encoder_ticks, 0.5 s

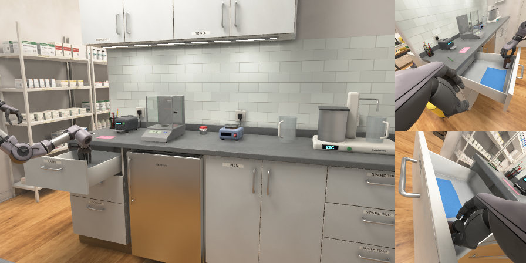R joints 26 28 81 58 -89 -57, 552 -377 805, 0 0 -100, 53 85 0, 36, tips 15 22 124, 23 72 125, 5 72 126, -13 72 122, -33 72 110. L joints 26 22 135 58 -109 25, 460 202 1042, -9 -35 -93, -91 40 -6, 28, tips 15 -25 124, 22 -68 125, 5 -68 125, -13 -69 122, -33 -69 109. Torso joints 398. Base. Camera -516 -1904 1328, 83 53 -18, 54 -84 -1
2348,2364,2968,2714,1036,1398,36,15,22,124,23,72,125,5,72,126,-13,72,122,-33,72,110,2342,2303,3579,2709,812,2336,28,15,-25,124,22,-68,125,5,-68,125,-13,-69,122,-33,-69,109,398,0,0,2048

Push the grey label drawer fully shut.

2354,2373,2986,2721,1020,1416,35,15,22,124,23,72,125,5,72,126,-13,72,122,-33,72,110,2343,2301,3579,2708,811,2335,28,15,-25,124,23,-68,125,5,-68,126,-13,-69,122,-33,-69,109,398,0,0,2048
